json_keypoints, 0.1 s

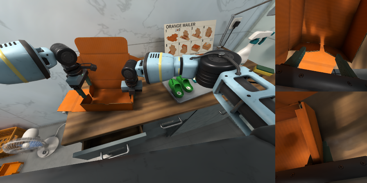R 525 -29 16, 1 -1 -100, -10 -99 1, 10. L 555 225 92, 0 -1 -100, -99 11 0, 84. Base. Head -8 50. Camera 176 -12 481, 64 -9 -76, -14 -99 0
{"right": {"points": [524.5, -28.6, 136.3, 526.9, -14.3, 16.2, 523.7, -44.5, 16.4]}, "left": {"points": [554.8, 225.7, 212.0, 503.0, 230.6, 91.9, 606.8, 218.8, 92.1]}, "base": [0.0, 0.0, 0.000], "head": [-0.139, 0.872]}

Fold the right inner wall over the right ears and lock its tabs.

{"right": {"points": [526.8, -27.9, 135.3, 529.0, -5.5, 15.2, 524.1, -51.7, 15.5]}, "left": {"points": [555.6, 227.2, 200.9, 502.3, 232.5, 81.2, 607.4, 220.1, 80.7]}, "base": [0.0, -0.1, 0.000]}
